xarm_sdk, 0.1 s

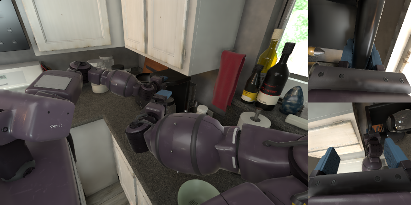R 456 104 403, 83 56 -3, -3 -2 -100, 94. L 669 410 343, 91 43 -1, 1 0 100, 27. Camera 174 -280 700, 45 73 -51, 85 -53 1
right.set_servo_cartesian([455.9, 103.7, 402.8, -92.0, 0.1, -56.3])
right.set_gripper_position(850)
left.set_servo_cartesian([668.8, 410.1, 342.5, 90.5, -0.1, 115.2])
left.set_gripper_position(244)

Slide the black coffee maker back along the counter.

right.set_servo_cartesian([455.9, 103.9, 402.9, -92.0, 0.1, -56.3])
left.set_servo_cartesian([679.4, 419.3, 349.7, 91.2, -0.8, 112.2])
left.set_gripper_position(0)
